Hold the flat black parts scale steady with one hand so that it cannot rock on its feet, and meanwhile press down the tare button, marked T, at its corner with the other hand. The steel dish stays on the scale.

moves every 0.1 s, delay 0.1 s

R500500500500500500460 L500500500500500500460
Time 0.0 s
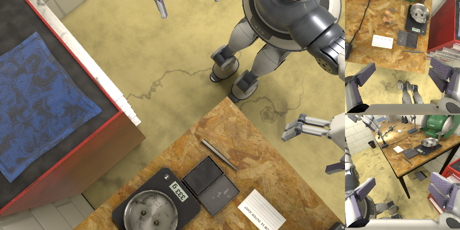C582 R511682340529555421404520478120e476701426 L575681253457587475424479561120e648678272

R499502493500501500460e501496499 L495502498499500500460
R498505481500503501460e500494495 L488506494497500501460
R497510467500504502500e498493485 L480512489496500502500
R495514455499506503460 L473517485494501502500
R495515450499508503460 L469518483493501503460
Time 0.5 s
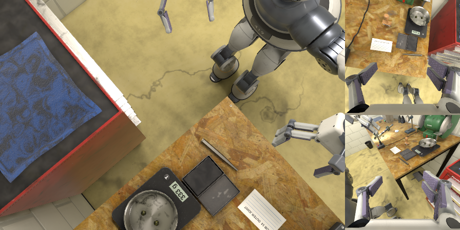C582 R510685330525555421403518482082e476699423 L569685250456585472424481562104e647678271

R494516448499508503460 L467519482492501503460
R494516448498508503460 L467519482492501503460
R494517447498508503460e501496462 L467520483492501503460
R494517448498508503500e502499461 L468520483493500504461
R494518448499508503500e504499460 L468520482493501504500
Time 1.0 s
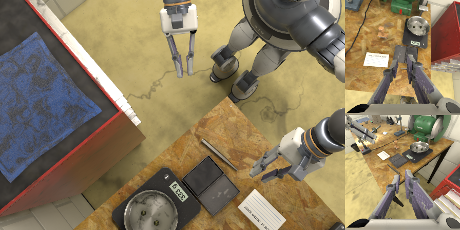C582 R507693303511556418401513495001e475695405 L552695241452579461425487565019e641679267

R493519448499508503500e506499461 L469521482492501503500
R493519449498509503500e509500461 L470521482492501503500
R494521449498509503500e511503461 L470522483492501504500e484502494
R494520450498508503500e513504462 L471522482493501504500
R493521451498508504500e516504462 L471522482492501503500e491501496
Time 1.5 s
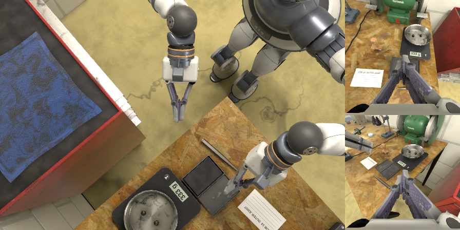C582 R504704276497555417401508509000e480696384 L536705232448571452426492567000e632680264

R492527451499508503500e518509461 L472527482493500503500e480507493
R493525452498508503500e520509462 L472523482492500503500e480512490
R492529453499508503500e523513462 L474527482492500503500e479516489
R493527459498507504500e522513467 L477524483493501503500
R494526467499506503500e520514473 L482523486494501503500
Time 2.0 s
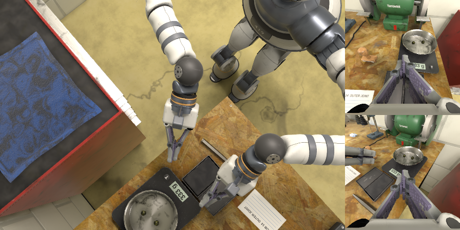C582 R500717251483554418402503521000e490699364 L522718222445562444427498568000e622684260

R495521477499505502500 L487518490495501502500e490513494
R496516484499504501500 L492512492496500502500e495514494
R497511491499503501500 L496507495
hold
hold
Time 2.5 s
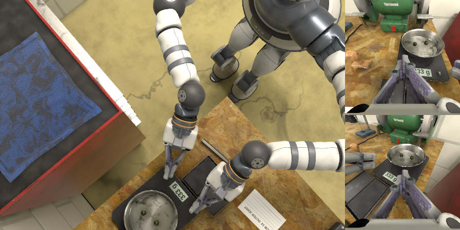C582 R498726242476553419404500528000e497705354 L517726218444557440427500569000e617690257

L500500500
hold
hold
L499501499
L497505496
L494511493
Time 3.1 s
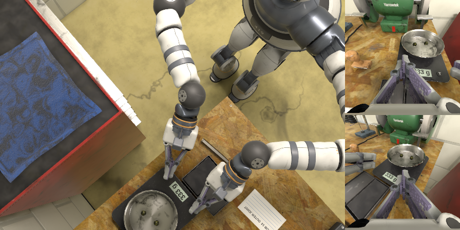C582 R498726242476553418404500528000e497705354 L517726218443557440427500569000e617690257

L493515491
L493515492
L495512496
L498510499
L500509499
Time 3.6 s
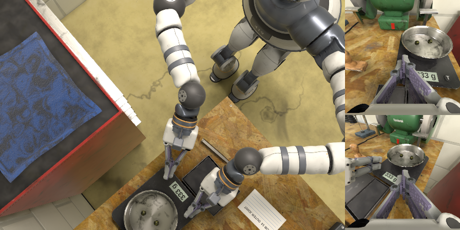C582 R498726242476553419404500528000e497705354 L514732214444557440427500569000e613692256

L501508499
L500505500
hold
hold
R498506493
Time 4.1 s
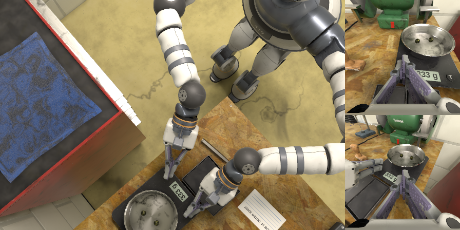C582 R498726242476553418404500528000e497705354 L514734214443556440428500569000e613694256

R496512488
R497517488
R498518491
R498514495499500500500
R499510498
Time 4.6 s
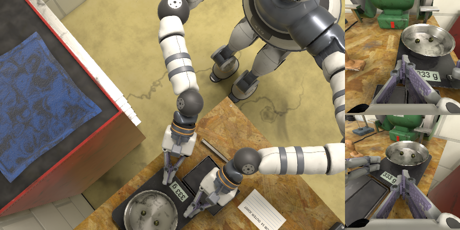C582 R497732238476553419404500528000e500708351 L514734214443556440428500569000e613694256

R500507500
R500506500
hold
R500503500
R500492500
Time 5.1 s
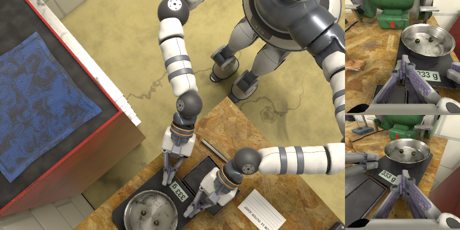C582 R497734237476551418404500528000e500709351 L514734214443556440428500569000e613694256

R500482500e503492499
R500482500
hold
hold
hold
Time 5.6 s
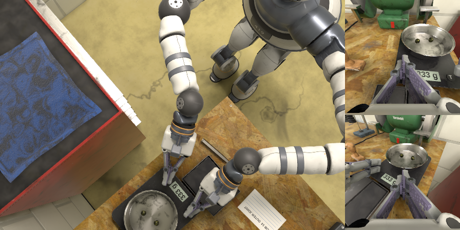C582 R497729238476552418404500528000e501707351 L514734214443556440427500569000e613694256

R499500499
R500499500 L501503500
R501491504 L503494502
R501481511500500500540 L508482505500500499540
R503472523500500500540 L516470511500501500540
R505471535500500500540e478484525 L524469517500500500540
R505473542500500500540e475485531 L530471520500500500540
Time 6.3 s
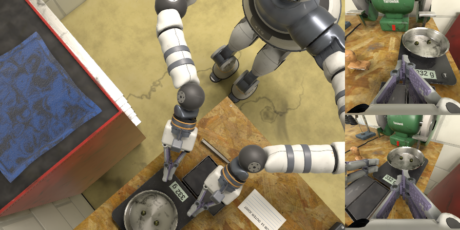C582 R498722242476552418404500528000e497702355 L517728216443557440428500569000e617691257

R505477544501500500540e477486533 L532476520500500500540
R505483541501500500540e481487531 L530482519501500499540
R505486536501500500540e485492526 L527485516501500499540
R503490528501500499540e489494521 L521489513500500499540
R502495520501499499540 L515494509500500500540
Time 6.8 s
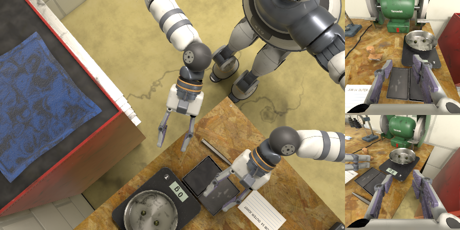C582 R500711263475551418404499528058e486696370 L532716226443556441428500569058e633690259

R501499510501500499538 L508498504501499499538
R500499503501500500500
L500500500500500500500
hold
hold
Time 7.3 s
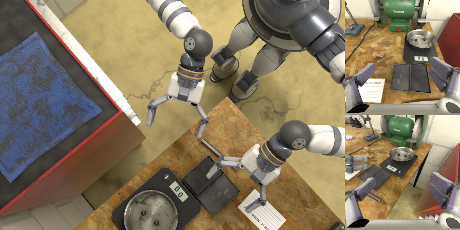C582 R501709269476552418404500528120e485694374 L536714229443557441428500569119e636690260

hold
hold
hold
hold
hold
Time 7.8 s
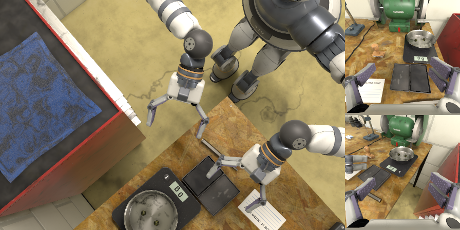C582 R501709269476552418404500528120e485694374 L536714229443556441428500569119e636690260

hold
hold
hold
hold
hold
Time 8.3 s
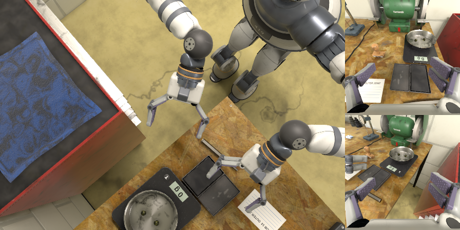C582 R501709269476552418404500528120e485694374 L536714229443556441428500569119e636690260

done
